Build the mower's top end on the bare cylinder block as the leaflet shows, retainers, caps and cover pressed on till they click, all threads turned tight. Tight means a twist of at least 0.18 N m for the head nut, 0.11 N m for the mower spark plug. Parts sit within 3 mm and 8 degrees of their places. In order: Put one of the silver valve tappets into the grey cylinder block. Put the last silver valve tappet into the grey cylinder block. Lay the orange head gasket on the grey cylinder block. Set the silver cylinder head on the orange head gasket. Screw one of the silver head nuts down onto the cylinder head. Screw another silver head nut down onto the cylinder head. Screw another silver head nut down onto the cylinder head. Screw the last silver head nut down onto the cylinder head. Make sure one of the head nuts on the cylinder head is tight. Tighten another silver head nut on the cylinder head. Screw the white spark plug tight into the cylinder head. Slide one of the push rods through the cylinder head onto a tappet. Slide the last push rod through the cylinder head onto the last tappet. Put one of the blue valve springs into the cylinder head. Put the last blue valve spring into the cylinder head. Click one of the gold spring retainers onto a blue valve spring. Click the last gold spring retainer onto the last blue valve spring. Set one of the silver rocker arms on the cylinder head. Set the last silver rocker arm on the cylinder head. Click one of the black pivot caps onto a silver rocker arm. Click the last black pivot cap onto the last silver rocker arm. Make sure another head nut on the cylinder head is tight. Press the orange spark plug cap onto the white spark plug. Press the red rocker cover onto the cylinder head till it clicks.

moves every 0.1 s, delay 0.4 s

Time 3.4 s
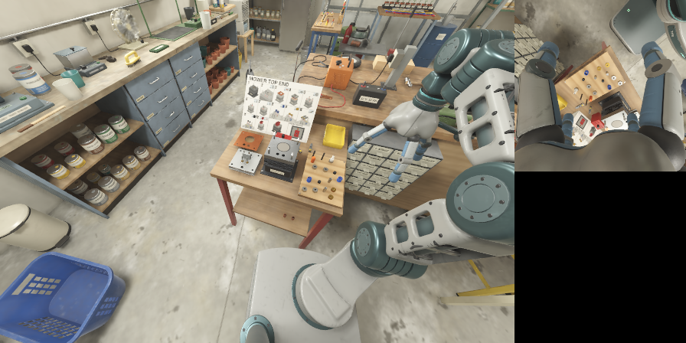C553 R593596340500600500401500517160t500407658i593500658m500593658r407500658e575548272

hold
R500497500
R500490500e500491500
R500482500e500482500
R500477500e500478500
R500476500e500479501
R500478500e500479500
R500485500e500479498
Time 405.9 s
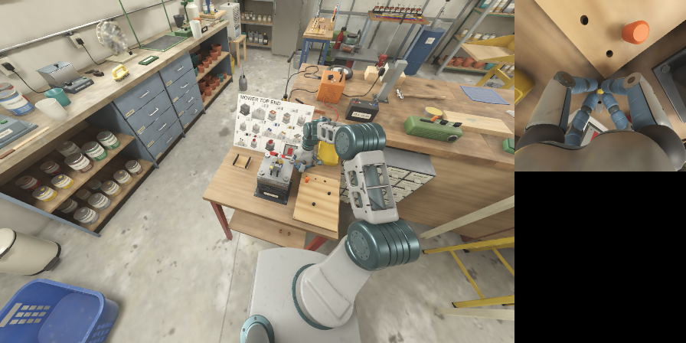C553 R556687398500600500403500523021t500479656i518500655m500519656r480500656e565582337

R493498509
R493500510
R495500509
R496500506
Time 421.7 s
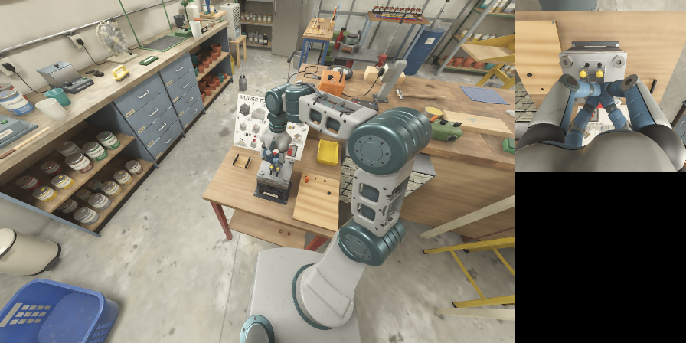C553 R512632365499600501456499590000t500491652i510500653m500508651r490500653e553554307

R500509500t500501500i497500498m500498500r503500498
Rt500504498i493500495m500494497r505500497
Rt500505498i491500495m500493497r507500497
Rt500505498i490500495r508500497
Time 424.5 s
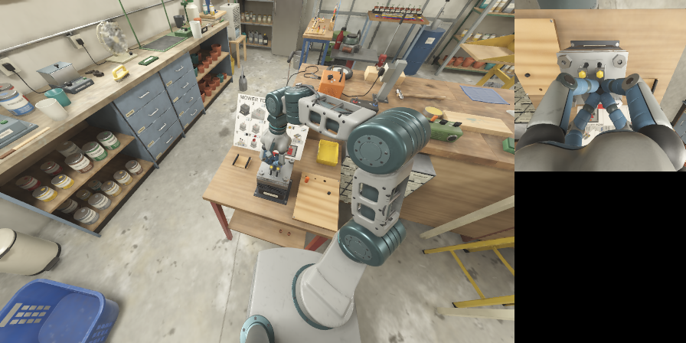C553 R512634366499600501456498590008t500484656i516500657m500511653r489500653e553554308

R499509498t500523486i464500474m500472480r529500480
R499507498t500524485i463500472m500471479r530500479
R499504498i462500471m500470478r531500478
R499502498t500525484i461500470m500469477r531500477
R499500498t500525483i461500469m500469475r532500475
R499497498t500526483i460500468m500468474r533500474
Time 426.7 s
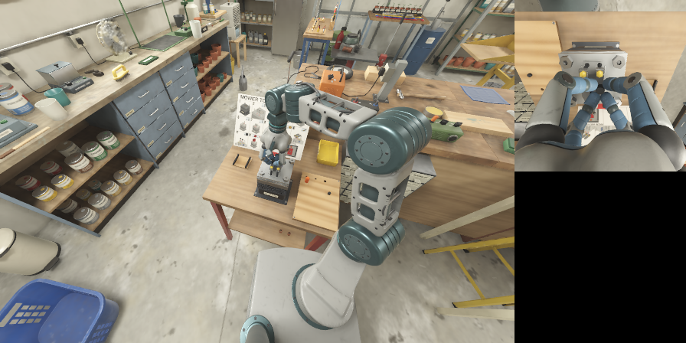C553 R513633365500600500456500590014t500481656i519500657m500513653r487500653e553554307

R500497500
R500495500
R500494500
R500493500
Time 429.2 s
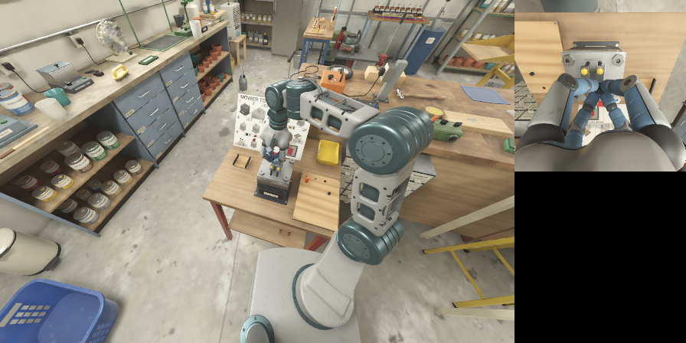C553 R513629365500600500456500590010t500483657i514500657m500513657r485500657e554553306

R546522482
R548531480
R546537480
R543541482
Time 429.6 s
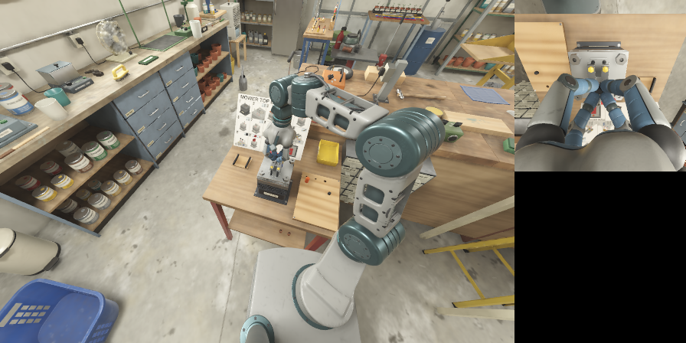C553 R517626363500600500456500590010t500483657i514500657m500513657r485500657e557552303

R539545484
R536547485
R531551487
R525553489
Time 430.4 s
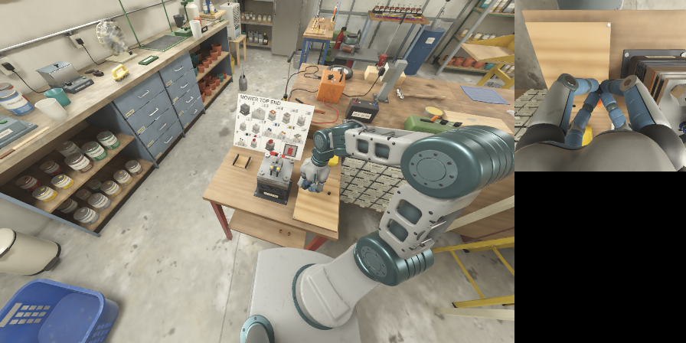C553 R552659348499600500455500590010t500483657i514500657m500513657r485500657e571551293

R500512500
hold
hold
hold
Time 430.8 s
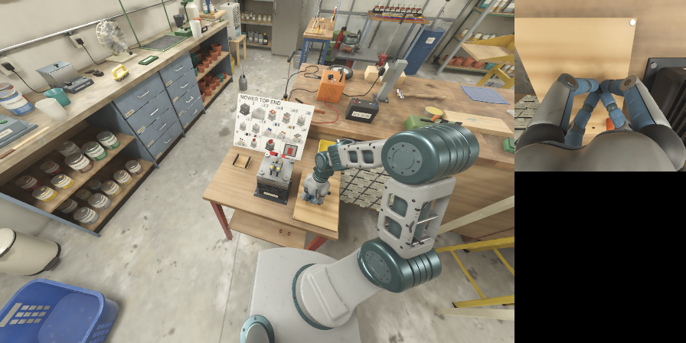C553 R557679346500600500455500590010t500483657i514500657m500513657r485500657e570557303

R500500501
R500502501
R500504500
R500504500
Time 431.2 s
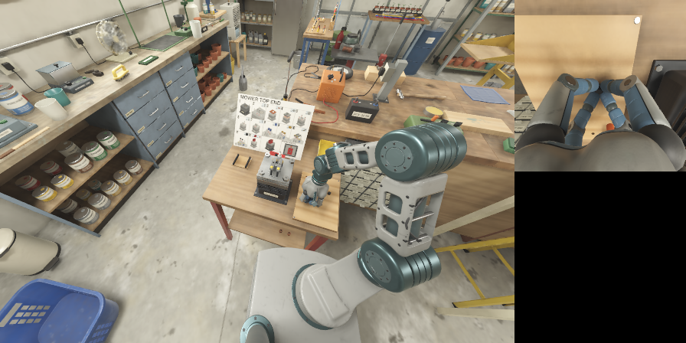C553 R557682346500600500456500590010t500483657i514500657m500513657r485500657e569559305

hold
R500500500t500505498m500495497r509500496
hold
hold
hold
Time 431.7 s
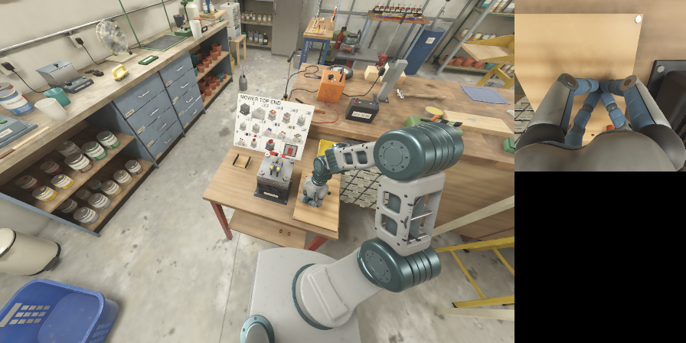C553 R557683346500600500456500590010t500483657i514500657m500513657r485500657e569559306

hold
hold
Rt500504498i494500497m500497498r506500497
Rt500501499i498500499m500499499r502500499
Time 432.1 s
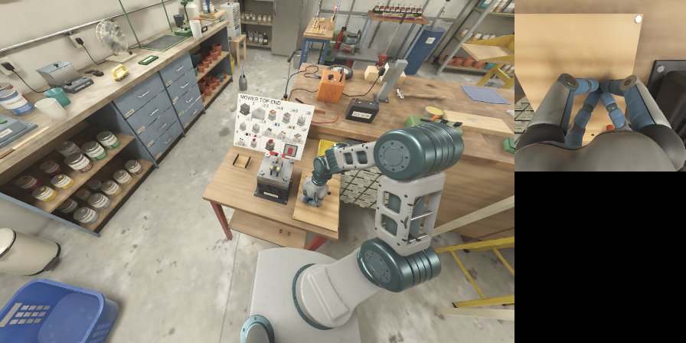C553 R557683346500600500456500590011t500483657i514500657m500513657r485500657e569559306

Rt500499500i501500500m500501500r499500500
Rt500497500i504500500m500503500r497500500
Rt500495500i507500500m500507500r494500500
R500500500t500491500i512500500m500510501r491500500
Rt500493500i509500500
Rt500497500i505500500m500506501
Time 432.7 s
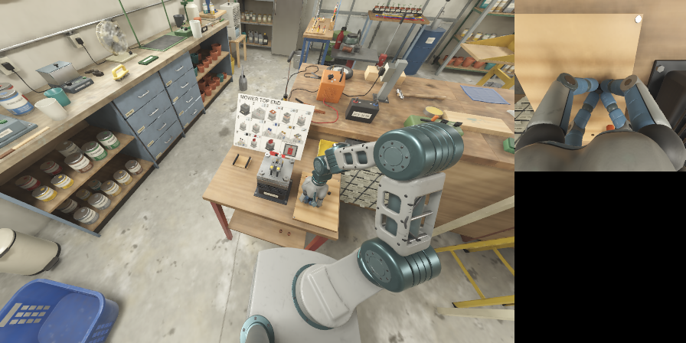C553 R557683346500600500456500590013t500482657i515500658m500514657r484500657e569559306

Rt500501500
hold
hold
hold
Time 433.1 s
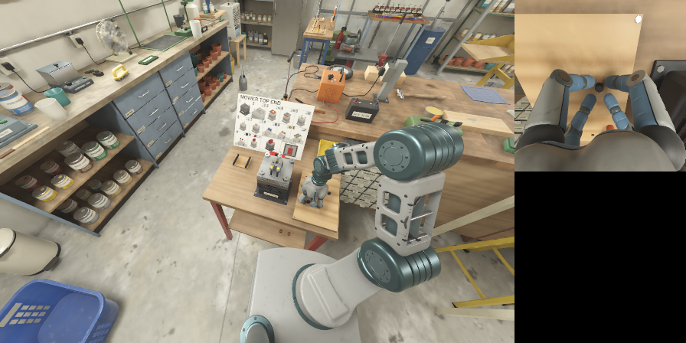C553 R557683346500600500456500590030t500474657i525500657m500523657r476500657e569559306

R500499500m500501500
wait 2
Rt500501500i499500500m500499500r501500500
R500501498t500502500i497500499m500496499r503500499
R500502496t500504498i494500497m500493497r507500497
Rt500501500i499500500m500498500r501500500
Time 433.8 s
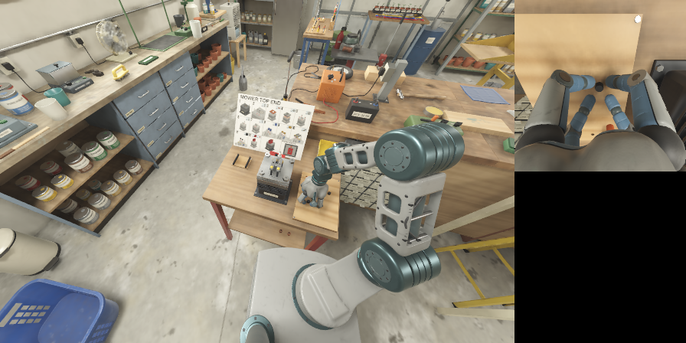C553 R557683346500600500456500590031t500475657i525500657m500525658r475500657e569559305

Rt500503499i495500498m500495498r505500498
Rt500503499i495500498m500495498r504500498
Rr505500498
Rt500502499
R500500499t500499502i503500503m500504503r498500503
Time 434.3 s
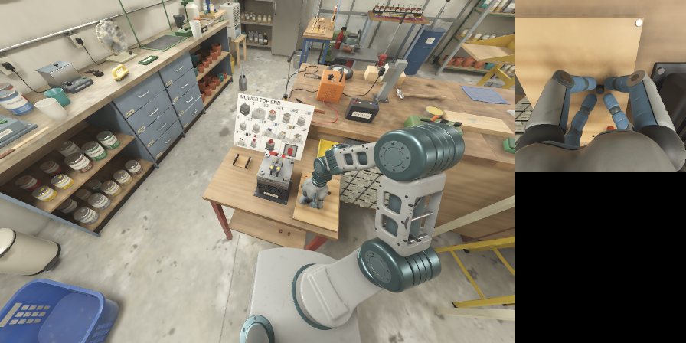C553 R557683345500600500456500590023t500478656i522500656m500521656r479500656e569559305

Rt500498501i503500502m500502502r497500502
Rt500502500i498500500m500497500r502500500
Rt500499500i501500500m500501500r499500500
Rt500502499i497500499m500497499r504500499
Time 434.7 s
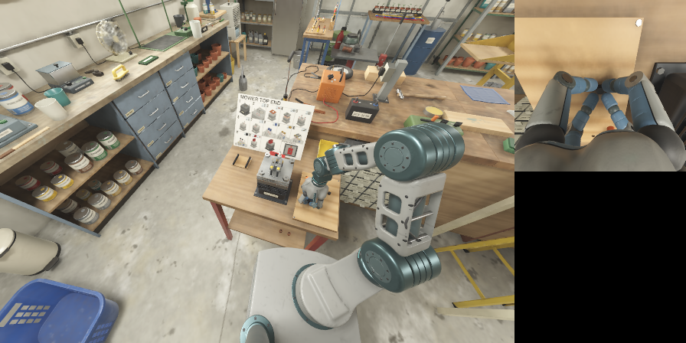C553 R557683345500600500456500590016t500481655i517500654m500516654r483500654e569559305

Rt500502501i499500502m500499502r501500502
Ri499500502
Ri499500502m500498502r502500502
Rt500504501i496500501m500496501r504500501
Ri495500500m500495500r505500500
Rt500499500i494500500m500499500r503500500
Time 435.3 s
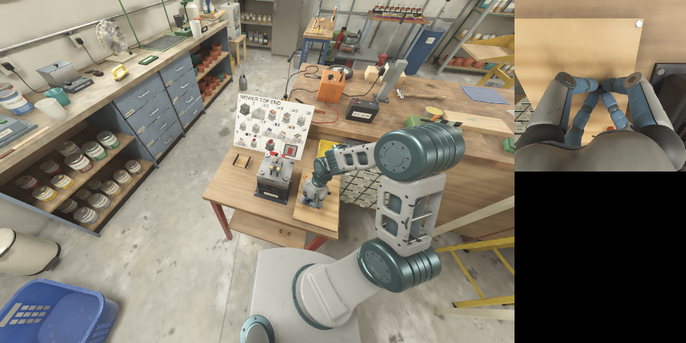C553 R557683345500600500456500590015t500482657i518500656m500516657r483500656e569559305

Rt500503498i496500497m500495497r504500497
Rt500506497i492500495m500491495r509500495
hold
hold
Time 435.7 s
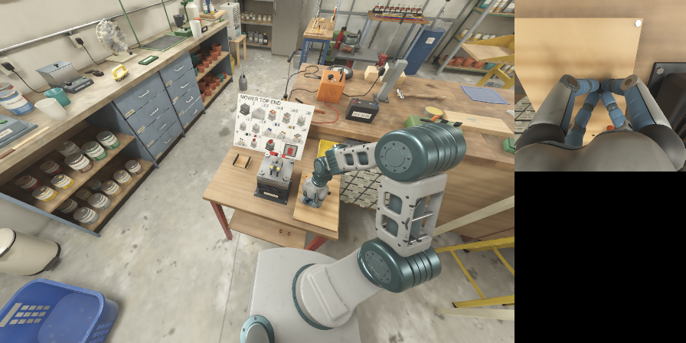C553 R557683345500600500456500590012t500484658i515500659m500514659r485500659e569559305

hold
R500491500
R499479501
R494465503
R488455505
R480449509
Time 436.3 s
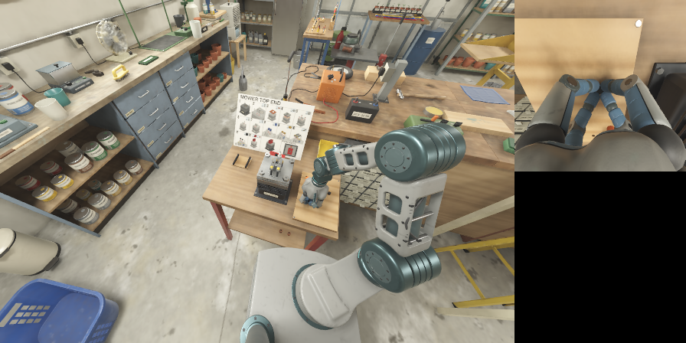C553 R557683345500600500456500590010t500485657i515500657m500513658r486500657e569559305

R473446513
R467447515
R464450516
R461452517
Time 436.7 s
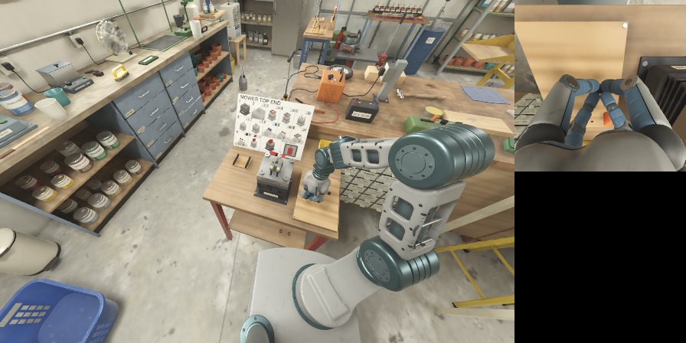C553 R555669346500600500456500590009t500485657i515500657m500513658r486500657e570554297

R459453519
R457456520
R456460520
R456472519
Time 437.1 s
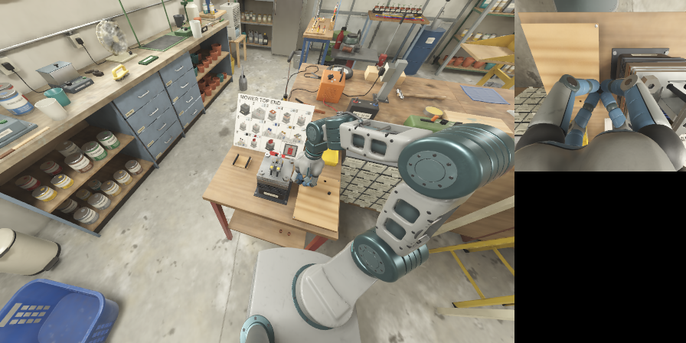C553 R542647352500600500456500590009t500485657i515500657m500513658r486500657e568550292

R460487518
R474504512
R489514505
R499511500
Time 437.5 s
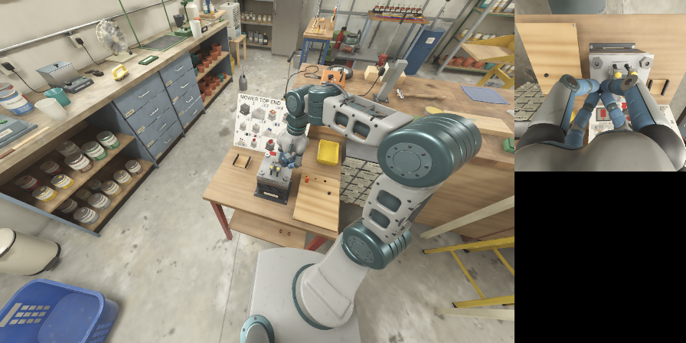C553 R524628360500600500456500590009t500485657i515500657m500513658r486500657e561550299

hold
hold
hold
R500501500
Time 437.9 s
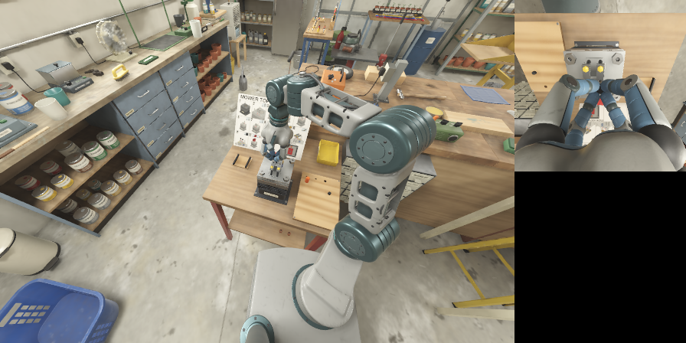C553 R513627365500600500456500590009t500485657i515500657m500513658r486500657e553552306

R500502500
R499504500
R500504500
R500505500
R500505500
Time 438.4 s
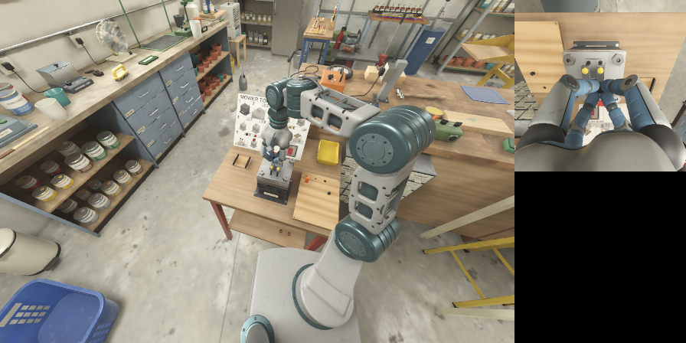C553 R513629365500600500456500590009t500485657i515500657m500513658r486500657e553552306

R500505500
R500504500
R500504500
hold
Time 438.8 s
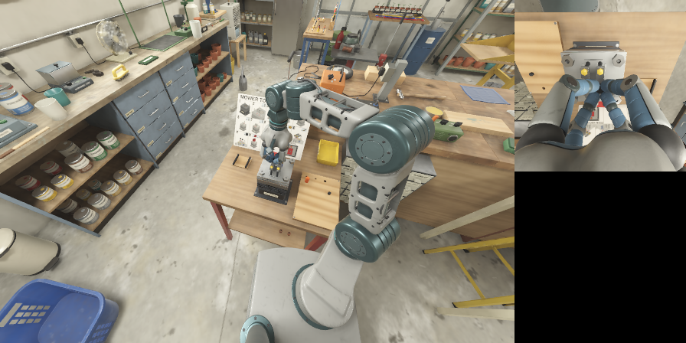C553 R513630365500600500456500590009t500485657i515500657m500513658r486500657e553553306

hold
Rt500504498i495500498m499494497r506500497
Rt500501499i498500499m500498499r502500499
Rt500499500i501500500m500501500r499500500
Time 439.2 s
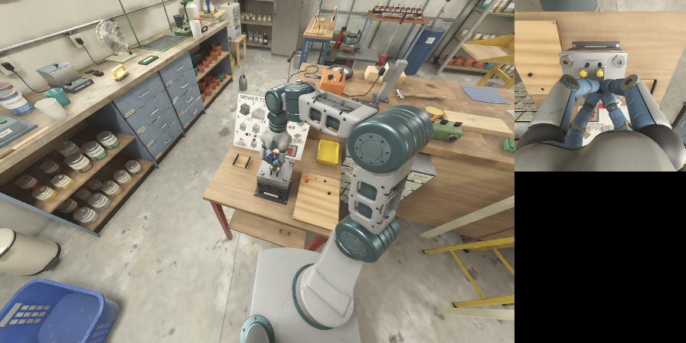C553 R513632365500600500456500590009t500485657i515500657m500513658r486500657e553553307

Rt500497500i503500500m500503500r497500500
Rt500495500i505500500m500505500r495500500
Rt500492500i508500500m500510500r491500500
Rt500495500i506500500m500507500r493500500
Ri503500500r496500500
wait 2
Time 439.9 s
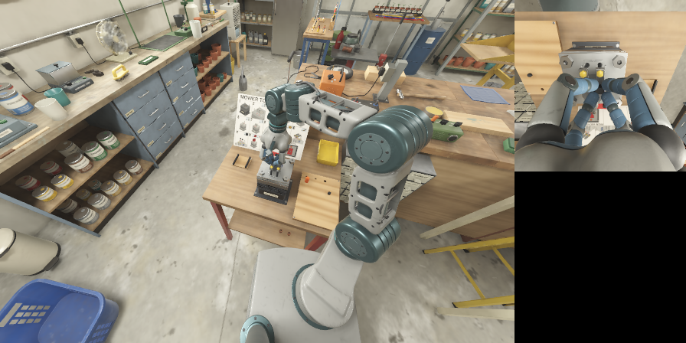C553 R513632365500600500456500590016t500482657i518500657m500516658r483500658e553553307

hold
R500499500
hold
hold
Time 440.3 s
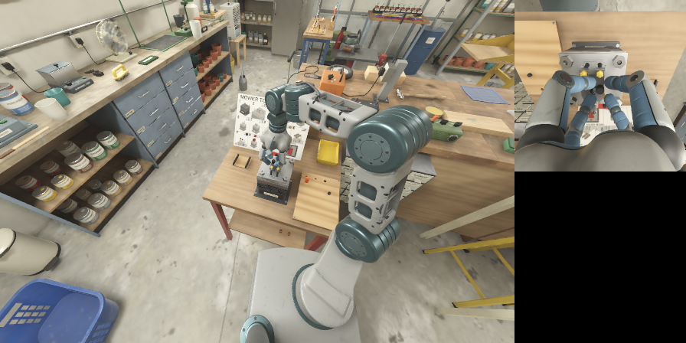C553 R513633365500600500456500590028t500477657i523500658m500523658r477500658e553553307

hold
R500497500
R500494499t500501500i499500500m500499500r501500500
R500493499t500506498i490500496m500490496r510500496
R500493500t500503500i498500500m500497500r503500500
R500496500t500508496i488500494m500487494r512500494
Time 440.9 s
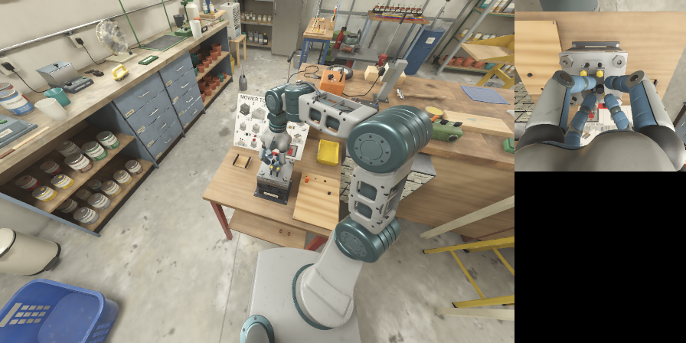C553 R513632365500600500456500590028t500477657i523500658m500523658r477500658e553553307

Rt500499501i502500501m500502501r498500501
Ri503500502r497500502
Rt500500502i502500503m500501503r498500503
Rt500503501i499500502r501500502
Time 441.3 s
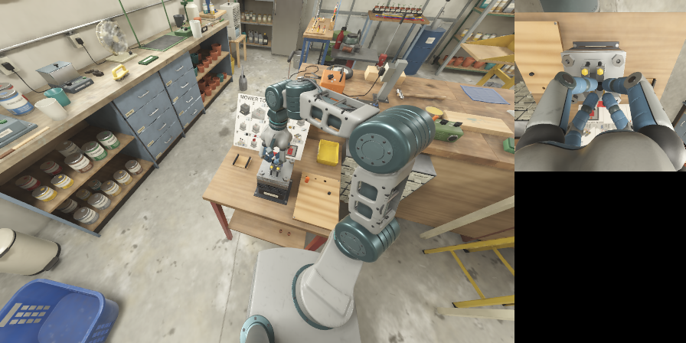C553 R513629365500600500456500590018t500481657i518500656m500518656r482500656e553552306

Rt500504501i496500501r504500501
Rt500505500i495500500m500495500r505500500
Rt500506500i495500500m500495500r506500500
Rt500506500i494500500m500495500r506500500
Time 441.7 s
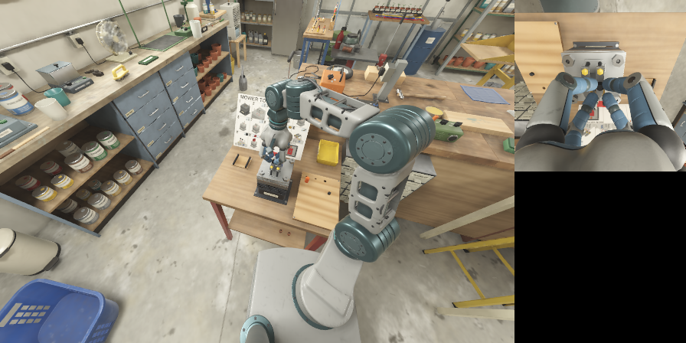C553 R513629365500600500456500590017t500482657i518500657m500517657r482500657e553552306

Rt500506500i495500500m500495500r506500500
Rt500506499i494500499m500494499r507500499
Rt500504498i496500498m500497498r504500498
Rt500507497i492500496m500492496r509500496
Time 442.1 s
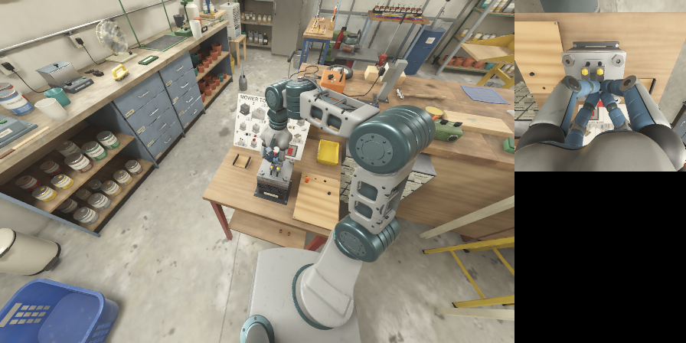C553 R513629365500600500456500590006t500488658i513500658m500512658r487500658e553552306

Ri491500496
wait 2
R500501500t500506497i492500496r508500496
R500504500
R500506500i493500496
R500506500t500510494i486500492m500487493r514500492
R500508500t500508496i489500495m500490495r511500494
R500509500i489500495m500490495r511500494
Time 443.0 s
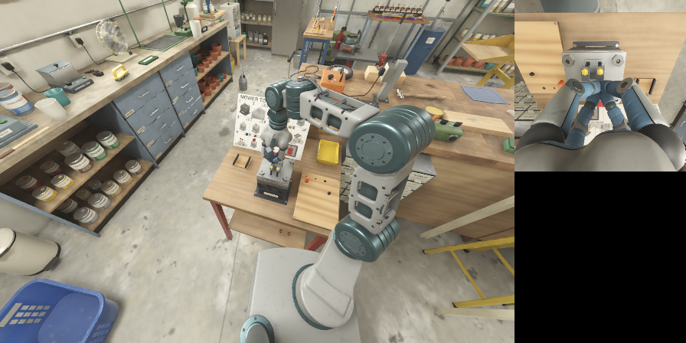C553 R513629365500600500456500590002t500490659i511500659m500511658r489500659e553552306

R500510500e501505502
R500511500
hold
R500511501
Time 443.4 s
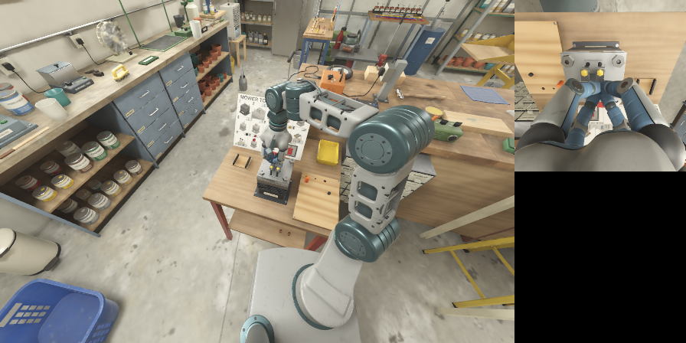C553 R512631365500600500456499590001t500490658i511500658m500510658r489500659e553552307

hold
hold
R500505501
R500500500
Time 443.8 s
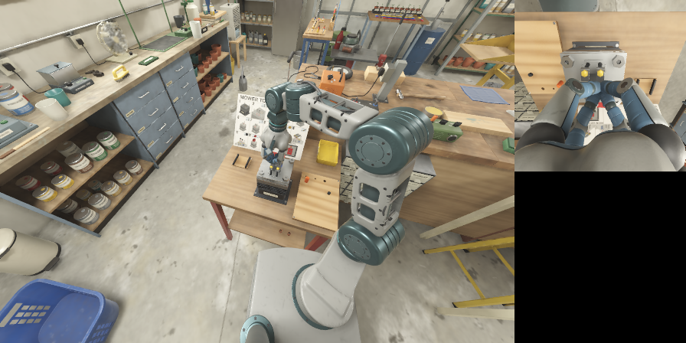C553 R512631365499600501456499590001t500490658i511500659m500510658r489500658e553553307

R500496500
R500494500
R500495500t500509496i488500494m500489495r512500494
Rt500509495i487500493m500488494r513500493
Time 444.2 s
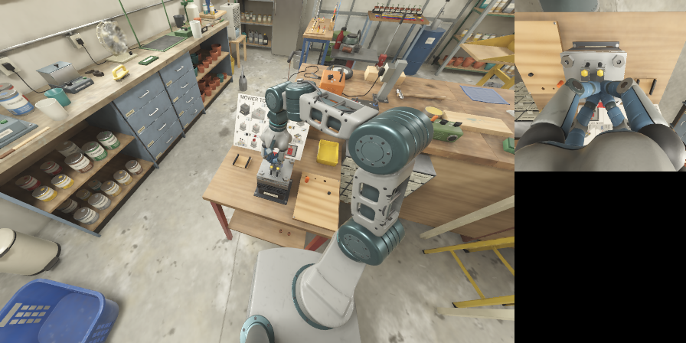C553 R513631365500600500456500590001t500490659i511500659m500511658r489500659e553553307

R500499500t500510494i486500492m500487493r515500492
Rt500511494i485500492m500486492r516500492
R501499500i485500491m500485492r516500491
R505495500t500508496i488500494m500489494r512500494
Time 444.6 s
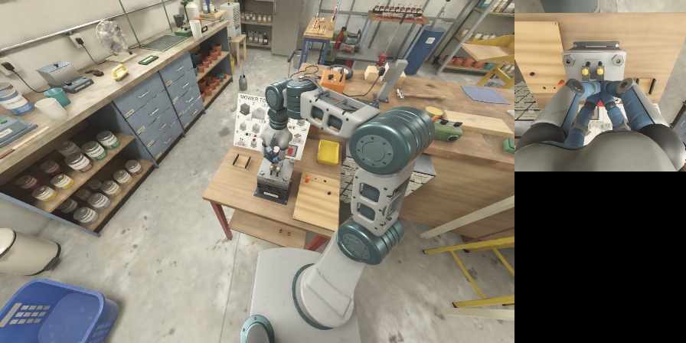C553 R513629365500600500456500590001t500490659i511500659m500510658r489500659e554553306

R513491499t500501498i496500497m500497497r504500497
R528496497t500497499i502500499m500503499r498500499
R543505495t500495499i504500499m500504499r496500499
R552514494
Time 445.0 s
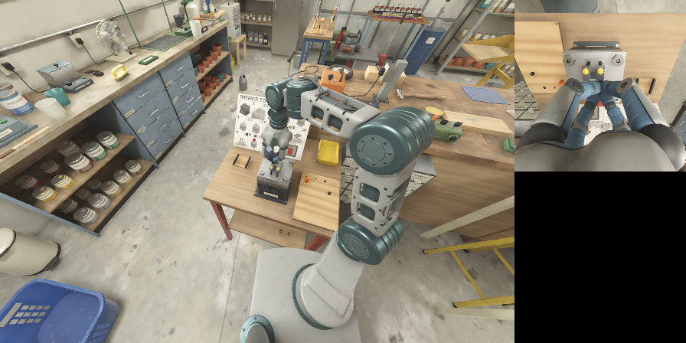C553 R513628365500600500455500590000t500491658i510500658m500510658r490500659e554553306

R555520493t500496500i504500499m500504500r496500499
R555524493t500498500i502500500m500502500r498500500
R555526494t500497500i503500500m500503500r497500500
R554528494500501499500
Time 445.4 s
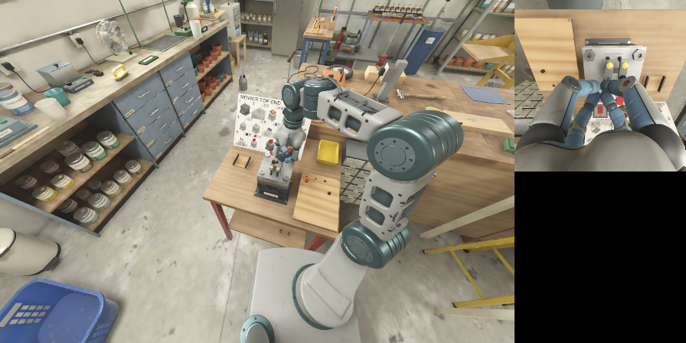C553 R527628363500600500456500590008t500486657i514500658m500513657r487500658e560552302

R553530494t500497500i503500500m500504500r497500500
R551532494m500503500
R550534494t500497500i504500500m500504500r496500500
R548538494500501500500i503500500r497500500
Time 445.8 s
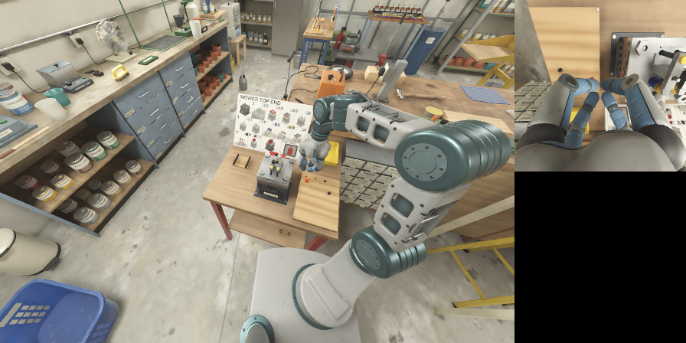C553 R550639360499600500456500590015t500483657i517500657m500516657r483500658e569551295

R543541495t500497500i504500500m500503500r496500500e517512510
R532542497
R520540497t500497500i503500500m500503500r497500500
R509532499
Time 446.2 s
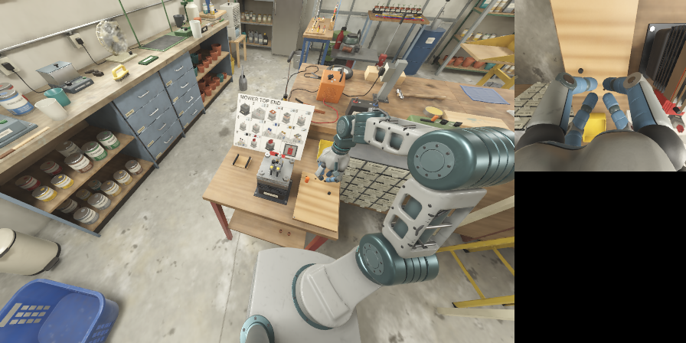C553 R572653358500600500456500590022t500480657i520500657m500520657r480500658e576552295

R503522500
R500511500
hold
hold
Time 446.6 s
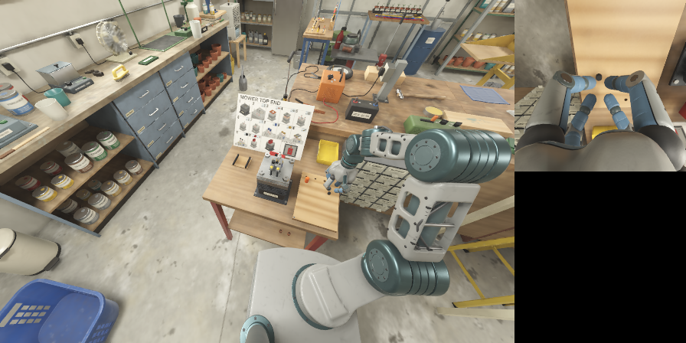C553 R585671356499600499457500590028t500477657i523500657m500523657r477500658e582558301

hold
R500506500t500501500i499500500r501500500
R500513500t500504499i494500498m500495498r506500498
R500516500t500503500i497500500m500497500r503500500
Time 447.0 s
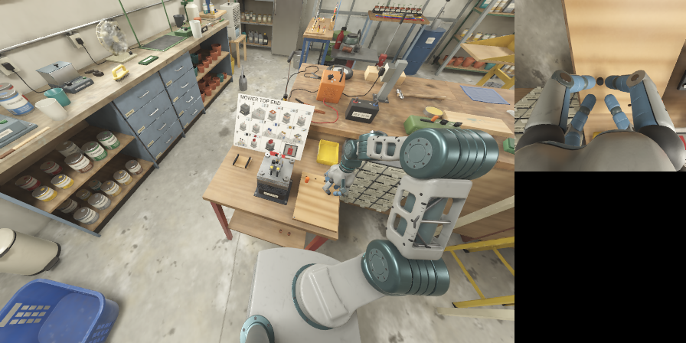C553 R585675356500600500457500590029t500476657i524500657m500524657r476500658e582560304

R500515500t500502499i496500499m500496499r504500499
R500512500t500501501i500500501m500499501r500500501
R500508500t500502499i497500499m500498499r503500499
R500504500t500499501i501500501m500502501r499500501
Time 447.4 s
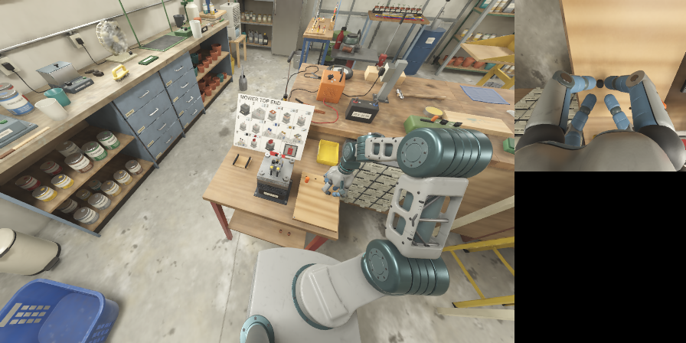C553 R585679356500600500457500590025t500478657i521500657m500522657r478500657e582561306

R500501500t500500501m500500501
Rt500499501i501500501
Rt500504500i496500500m500496500r504500500
Rt500505500i495500500m500495500
